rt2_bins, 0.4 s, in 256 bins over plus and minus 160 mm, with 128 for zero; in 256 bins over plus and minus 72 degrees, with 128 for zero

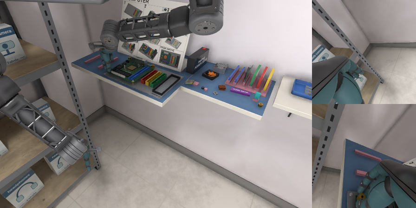R 392 81 915, 0 0 -100, 81 59 0, 11, tips 15 33 125, 24 59 126, 6 58 126, -10 40 66. L 75 111 632, -1 0 -100, -88 -48 1, 96, tips 15 12 123, 21 -106 124, 4 -106 125, -13 -107 122. Camera -372 -267 1364, 76 11 -64, 15 -99 0

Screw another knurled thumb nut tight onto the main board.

0 129 127 129 128 128 65 255 129 135 125 127 124 126 128 125 126 128 128 127 128 128 128 128 128 128 0 128 128 128 128 128 128 128 128 128 128 128 128
